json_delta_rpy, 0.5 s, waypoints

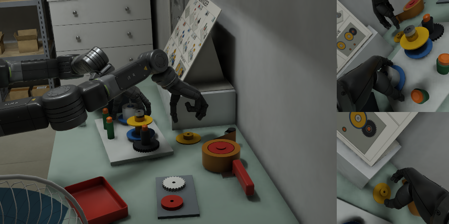R 731 -140 937, 0 0 -100, 100 10 0, 60, tips 15 9 125, 24 84 125, 6 84 126, -10 41 66, -21 39 60. L 567 8 896, 0 0 -100, -96 27 0, 96, tips 15 10 124, 21 -103 125, 4 -104 125, -12 -104 122, -28 -103 103. Base. Camera 442 -1449 1537, 16 90 -40, 98 -19 -4

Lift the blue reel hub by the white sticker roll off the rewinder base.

{"right": {"position": {"x": 0.1, "y": -0.1, "z": -0.1}, "rotation": {"roll": -0.1, "pitch": 0.0, "yaw": 0.0}, "thumb": {"thumb_x": 0.0, "thumb_y": -0.1, "thumb_z": 0.0}, "index": {"index_x": 0.0, "index_y": 0.2, "index_z": 0.0}, "middle": {"middle_x": 0.0, "middle_y": 0.2, "middle_z": 0.0}, "ring": {"ring_x": 0.0, "ring_y": 0.1, "ring_z": 0.0}, "little": {"little_x": -0.2, "little_y": 0.4, "little_z": -0.4}}, "left": {"position": {"x": 0.3, "y": -0.5, "z": -3.2}, "grip": 0.85, "thumb": {"thumb_x": 0.2, "thumb_y": -10.9, "thumb_z": 0.8}, "index": {"index_x": -0.1, "index_y": 9.7, "index_z": 0.2}, "middle": {"middle_x": 0.0, "middle_y": 3.4, "middle_z": -0.1}, "ring": {"ring_x": 0.0, "ring_y": 10.5, "ring_z": -0.1}, "little": {"little_x": -0.1, "little_y": 5.1, "little_z": 2.7}}, "base": {"forward": -0.1, "left": 0.0, "turn_left": 0.0}}
